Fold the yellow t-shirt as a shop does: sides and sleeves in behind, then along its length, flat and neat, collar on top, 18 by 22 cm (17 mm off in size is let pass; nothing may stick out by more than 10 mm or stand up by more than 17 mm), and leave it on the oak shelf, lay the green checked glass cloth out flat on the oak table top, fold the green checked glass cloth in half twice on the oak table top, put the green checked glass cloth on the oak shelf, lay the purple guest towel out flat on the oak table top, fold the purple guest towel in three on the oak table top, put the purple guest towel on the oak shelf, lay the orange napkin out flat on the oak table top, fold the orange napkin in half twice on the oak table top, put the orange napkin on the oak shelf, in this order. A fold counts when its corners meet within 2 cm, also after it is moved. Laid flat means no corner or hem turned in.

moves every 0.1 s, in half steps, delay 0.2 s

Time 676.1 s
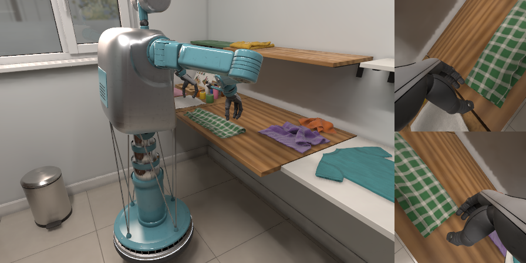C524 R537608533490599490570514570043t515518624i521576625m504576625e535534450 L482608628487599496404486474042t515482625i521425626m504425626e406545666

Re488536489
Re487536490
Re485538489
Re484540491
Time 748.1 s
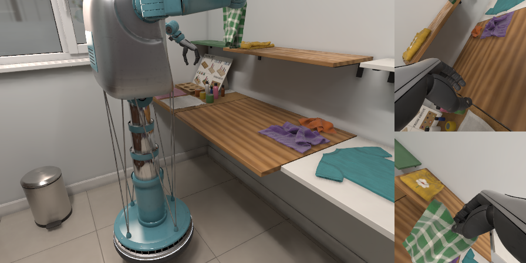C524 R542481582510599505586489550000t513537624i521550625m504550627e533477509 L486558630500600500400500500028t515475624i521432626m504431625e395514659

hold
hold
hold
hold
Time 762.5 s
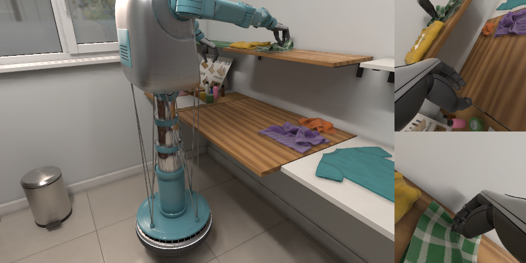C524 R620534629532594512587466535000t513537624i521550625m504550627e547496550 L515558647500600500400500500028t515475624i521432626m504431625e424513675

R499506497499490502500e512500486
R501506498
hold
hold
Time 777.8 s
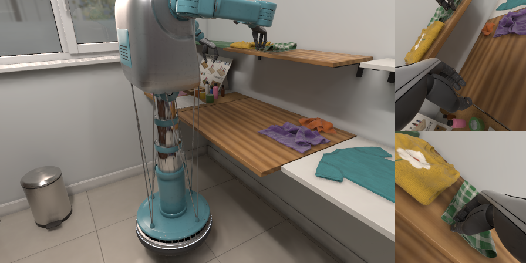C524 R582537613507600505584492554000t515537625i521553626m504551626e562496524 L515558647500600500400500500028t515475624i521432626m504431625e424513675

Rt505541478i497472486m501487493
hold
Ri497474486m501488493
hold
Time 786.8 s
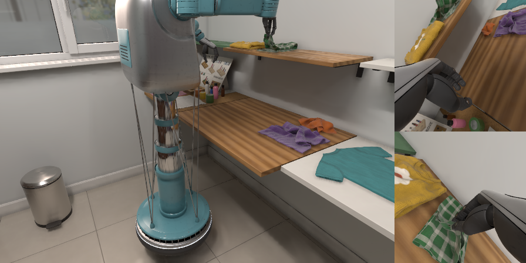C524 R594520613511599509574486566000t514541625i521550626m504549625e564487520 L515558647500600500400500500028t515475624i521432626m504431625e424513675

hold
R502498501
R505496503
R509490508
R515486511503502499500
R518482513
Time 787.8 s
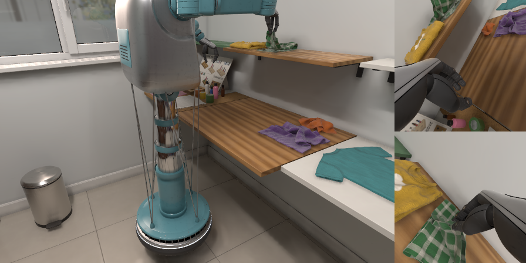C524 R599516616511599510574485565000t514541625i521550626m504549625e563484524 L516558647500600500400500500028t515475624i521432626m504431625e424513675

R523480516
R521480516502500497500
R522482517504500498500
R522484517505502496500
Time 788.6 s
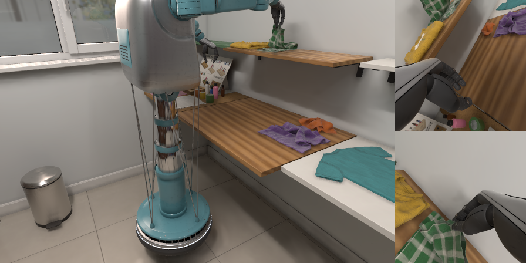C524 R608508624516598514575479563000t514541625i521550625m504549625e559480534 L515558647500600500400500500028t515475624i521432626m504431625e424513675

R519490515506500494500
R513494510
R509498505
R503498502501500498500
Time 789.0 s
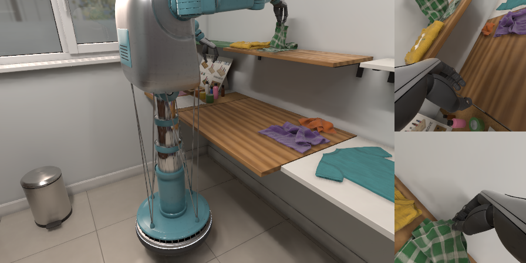C524 R613505628520596517574474562000t514541625i521550625m504549625e556479539 L515558647500600500400500500028t515475624i521432626m504431625e424513675

hold
hold
hold
hold
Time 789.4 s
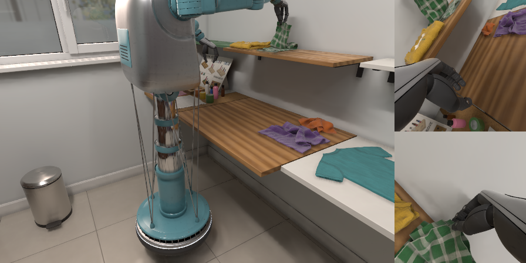C524 R614505628521596518574472562000t514541625i521550625m504549625e556479540 L515558647500600500400500500028t515475624i521432626m504431625e424513675

hold
hold
hold
hold
hold
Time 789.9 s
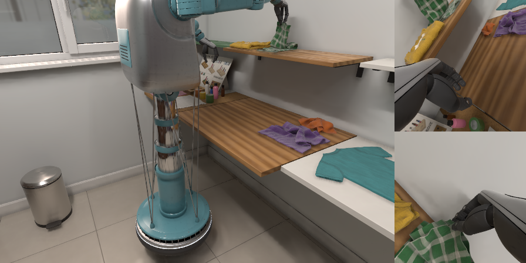C524 R614505628521596518574472562000t514541625i521550625m504549625e556479540 L515558647500600500400500500028t515475624i521432626m504431625e424513675

R502496501
R502492504501500498500
R505486507504500498500
R507482508505500496500
R508480509506500494500
R508480509504500493500
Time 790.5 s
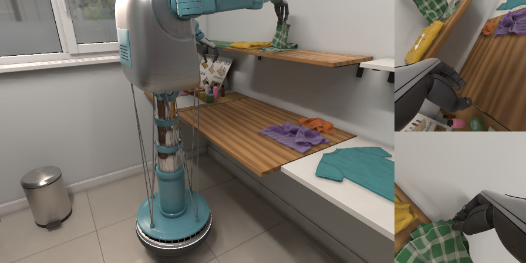C524 R615503629522596519573471561000t514541625i521550625m504549625e555478541 L515558647500600500400500500028t515475624i521432626m504431625e424513675

R508478509504500493500
R507478511506500494500
R510484510505500496500
R510494510503500495500
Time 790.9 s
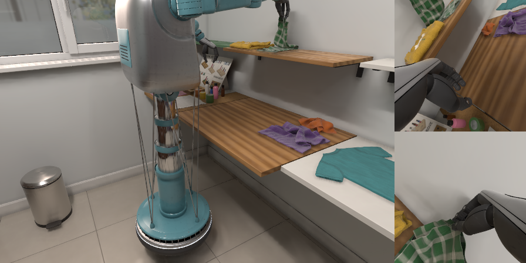C524 R617499631527594522572466560000t514541625i521550625m504549625e554477543 L516558647500600500400500500028t515475624i521432626m504431625e424513675

R508506509
R508518507501500498500
R502522504
R500524500
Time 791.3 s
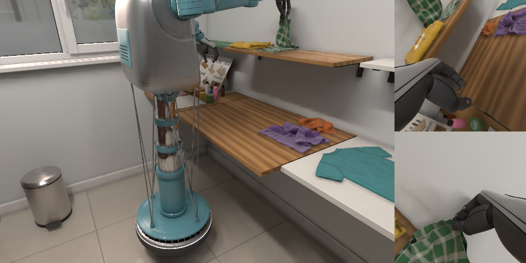C524 R619497633529592524571462560000t514541625i521550625m504549625e551476546 L515558647500600500400500500028t515475624i521432626m504431625e424513675

R499526497499500502500e508506491
R497526498
R497524498498500503500
R496524495
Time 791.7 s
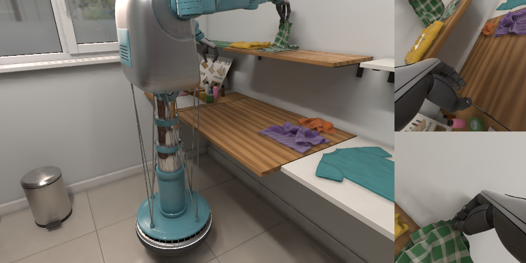C524 R619503634529593524571462560000t514541625i521550625m504549625e552478545 L516558647500600500400500500028t515475624i521432626m504431625e424513675

R492520493498500503500
R488518489495500504500
R485516489494500506500
R484514488496500507500
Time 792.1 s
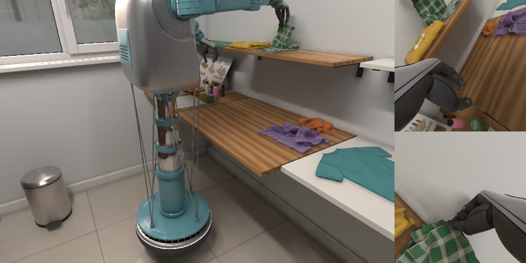C524 R618507633527594523572465560000t514541625i521550625m504549625e554480543 L515558647500600500400500500028t515475624i521432626m504431625e424513675

R484514488496500507500
R487514486495500504500
R490512490496500502500
R494506494498500503500
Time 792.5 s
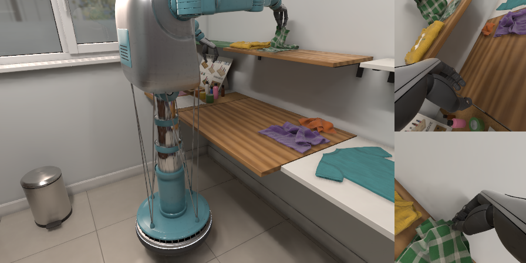C524 R614511630523595519573470561000t514541625i521550625m504549625e556482540 L515558647500600500400500500028t515475624i521432626m504431625e424513675

R496502500
R497500501
hold
hold
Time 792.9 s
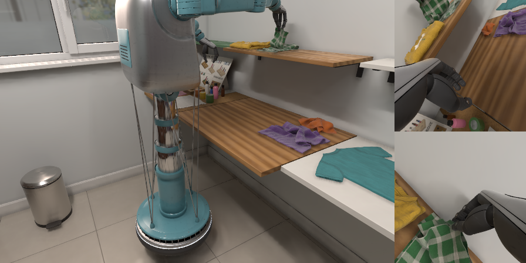C524 R613513628521596518574473561000t514541625i521550626m504549625e557482538 L515558647500600500400500500028t515475624i521432626m504431625e424513675

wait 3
R498500499
R495500497
R491500492
R485498489499500502500
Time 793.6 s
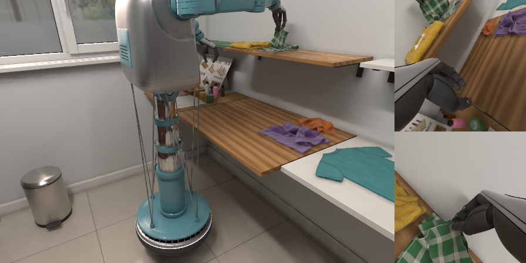C524 R613512629521596518574473562000t514541625i521550626m504549625e557482538 L515558647500600500400500500028t515475624i521432626m504431625e424513675

R483498486496502502500
R478498485498502503500
R477500484497500505500
R477500484497500505500
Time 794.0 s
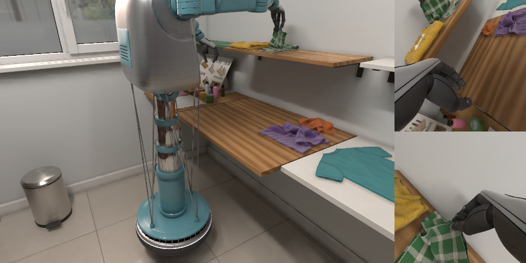C524 R610512626520597517574474561000t514541625i521550626m504549625e559482534 L516558647500600500400500500028t515475624i521432626m504431625e424513675

R477498484496502502500
R477500484496502502500
R478502485e507492483
R478506485498500503500
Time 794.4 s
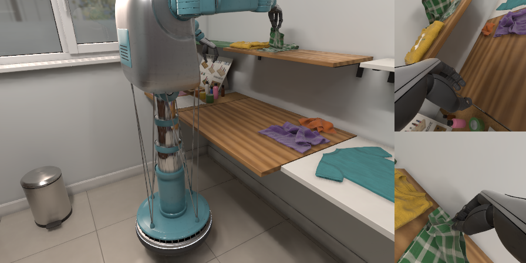C524 R604512623518597515576477561000t514541625i521550626m504549625e561482530 L516558647500600500400500500028t515475624i521432626m504431625e424513675

R480512486
R479516488
R481518489500502500500
R481518489
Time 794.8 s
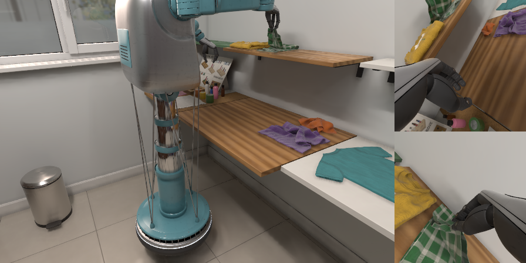C524 R600513620516598513576479561000t514541625i521550626m504549625e562482526 L515558647500600500400500500028t515475624i521432626m504431625e424513675

R481516489
R482516487
R483516490
R486514492
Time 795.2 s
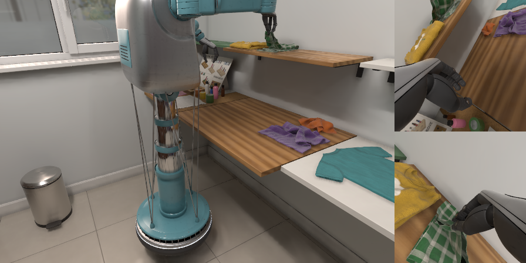C524 R596517617517598513577479560000t514541625i521550626m504549625e563484523 L515558647500600500400500500028t515475624i521432626m504431625e424513675

R491510495
R495506497500502500500
hold
hold
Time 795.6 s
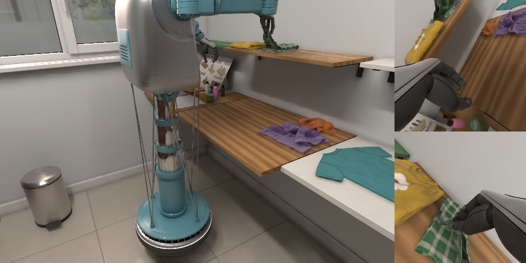C524 R593520616517598513577479560000t514541625i521550626m504549625e564486521 L515558647500600500400500500028t515475624i521432626m504431625e424513675

hold
R498502499
R497504498
R496510495
R494514494501500498500
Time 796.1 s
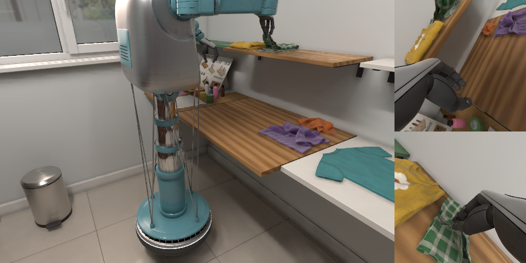C524 R592520615517598513577479560000t514541625i521550626m504549625e564486521 L515558647500600500400500500028t515475624i521432626m504431625e424513675

R492520493
R491522492501500498500
R490522494502500497500
R490522494
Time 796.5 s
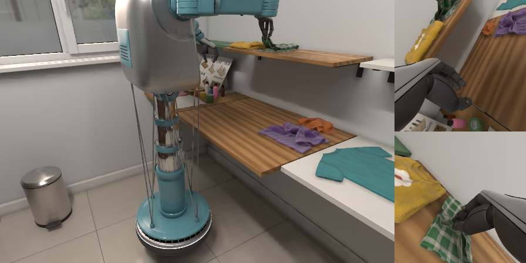C524 R591523614517598513577478560000t514541625i521550626m504549625e564488519 L515558647500600500400500500028t515475624i521432626m504431625e424513675

R491522495503500499500
R491522495504500498500e501510489
R490524497502500497500e500508496
R492524498
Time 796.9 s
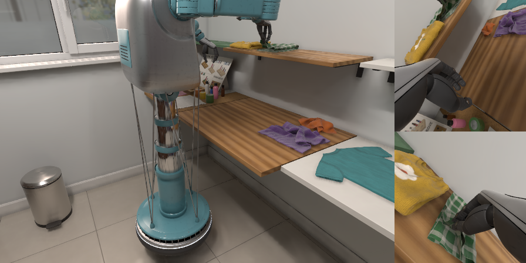C524 R589528613519597515577476559000t514541625i521550626m504549625e565491518 L515558647500600500400500500028t515475624i521432626m504431625e424513675

R494522499501500498500
R494518499502500497500
R497514498
R498508499
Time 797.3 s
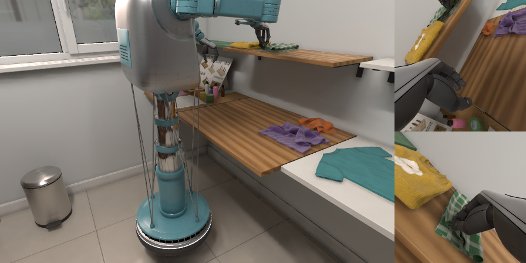C524 R587533613521596516576474559000t514541625i521550626m504549625e565493517 L515558647500600500400500500028t515475624i521432626m504431625e424513675

hold
hold
hold
R498500499499500502500
R497500498498500503500t504527486i498484491m501495496
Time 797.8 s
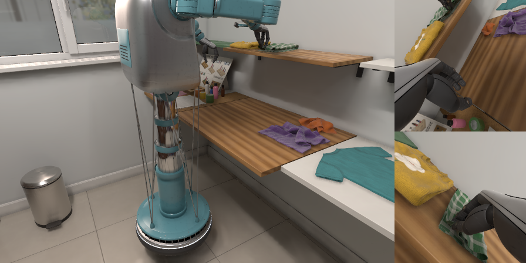C524 R587535612522596517576472559000t514541625i521550626m504549625e565494516 L515558647500600500400500500028t515475624i521432626m504431625e424513675

R497500498497500505500t502504496i499502498m500508499
R497500498497500505500t501487500i500514501m500517501
R495500497497500505500t501483500i500518500m500517501
R495500497495500504500t501482501i500516499m501513501
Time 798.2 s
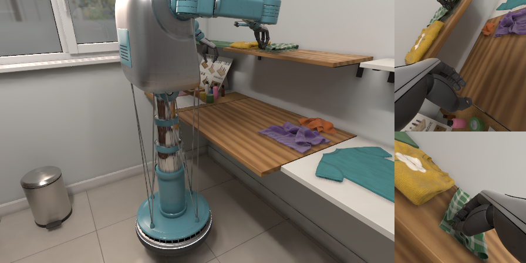C524 R586535612519597515577476559000t514542623i521553625m504554624e565494516 L515558647500600500400500500028t515475624i521432626m504431625e424513675

R497500498495500504500t500492500i500507499m500504500
R497502498t500499500i500501500
R497502498498500503500i500498500m500499500
R497500498497500505500i500498500
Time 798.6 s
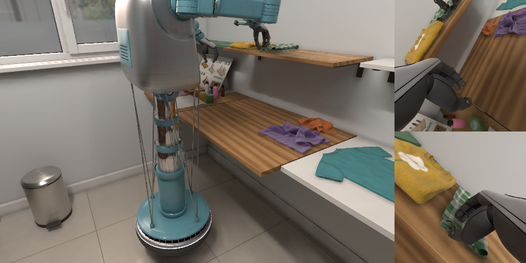C524 R585535611516598512577480560029t515525624i521569625m504568625e565493517 L515558647500600500400500500028t515475624i521432626m504431625e424513675

hold
R498500499
hold
hold
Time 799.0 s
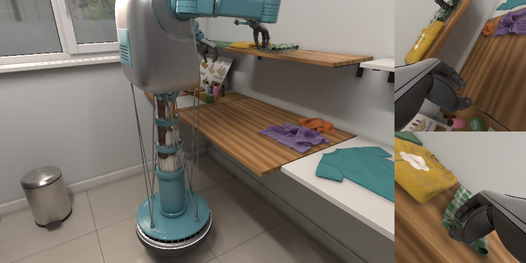C524 R584535611514598511578482560026t515526624i521567625m504568625e565493517 L515558647500600500400500500028t515475624i521432626m504431625e424513675

hold
R497498498497500501500
R491498495495500504500
R486496492496500507500
R484492488496500507500
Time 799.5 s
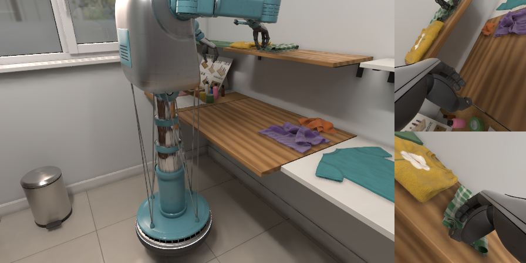C524 R584535611513599510578484560026t515526624i521567625m504568625e565493517 L516558647500600500400500500028t515475624i521432626m504431625e424513675

R483488486494500506500
R485484487495500504500
R488482489
R490480490499500502500e503480490
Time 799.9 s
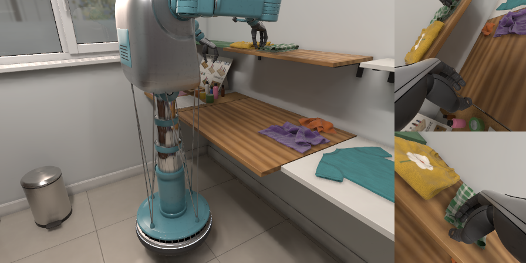C524 R580533608509599506579489561026t515526624i521567625m504568625e565491517 L516558647500600500400500500028t515475624i521432626m504431625e424513675

R493478489499500502500e503478490
R496474491e502484492
R499474490499500502500
R500478491
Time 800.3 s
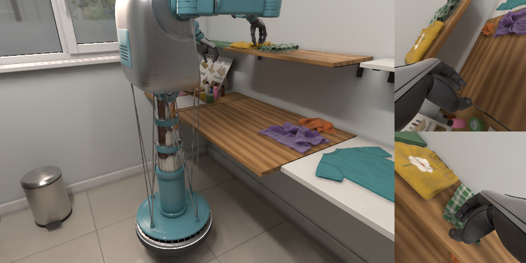C524 R578529606507600506579491561026t515526624i521567625m504568625e565488515 L515558647500600500400500500028t515475624i521432626m504431625e424513675

R501482494
R500486496
R501492498
hold
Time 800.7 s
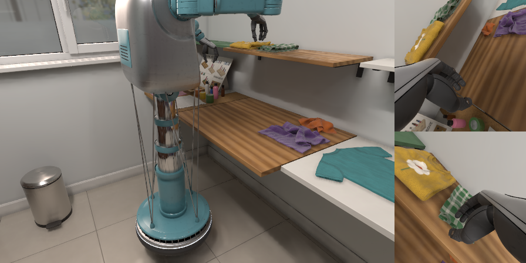C524 R578524604507600506579491561026t515526624i521567625m504568625e566486513 L515558647500600500400500500028t515475624i521432626m504431625e424513675

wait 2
R499502502
R500508504499500502500
R502518513495500504500
R505526519494500506500
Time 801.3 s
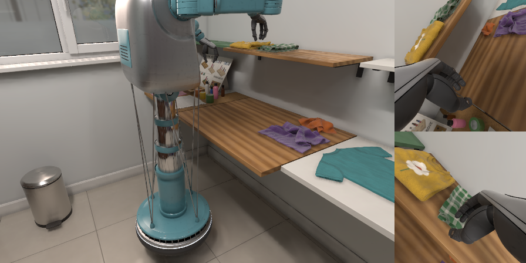C524 R578523604507600505579491561026t515526624i521567625m504568625e566485513 L515558647500600500400500500028t515475624i521432626m504431625e424513675

R507532520494500506500
R505534519496500507500
R504530514497500505500
R502526508498500503500
